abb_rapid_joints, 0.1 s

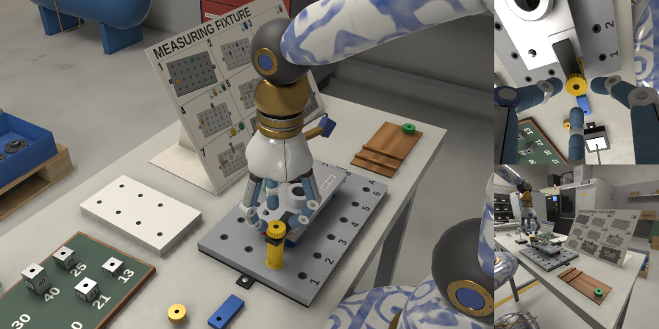R joints 5 -9 3 132 1 57 -134, 332 -4 123, 0 0 -100, -67 74 1, 37, tips 0 -26 147, 23 13 147, -23 14 147. Torso joints 471. Base. Camera 85 442 593, 45 -67 -60, -83 -55 -1
MoveAbsJ [4.6,-9.3,3.2,132.3,0.9,57.2,-133.9], vmax, fine, tool0;
g_MoveTo 37.1;
Set_thumb [0.0,-26.3,146.5];
Set_index [22.9,13.3,147.0];
Set_middle [-23.2,13.5,147.0];
Set_torso [471.3];
Set_base [0.0,0.0,0.0];

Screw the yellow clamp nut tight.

MoveAbsJ [4.6,-8.9,3.2,132.7,0.9,56.4,-133.8], vmax, fine, tool0;
g_MoveTo 37.0;
Set_thumb [0.0,-25.7,146.5];
Set_index [22.7,13.1,146.9];
Set_middle [-23.6,13.7,146.9];
Set_base [0.2,-0.1,0.0];
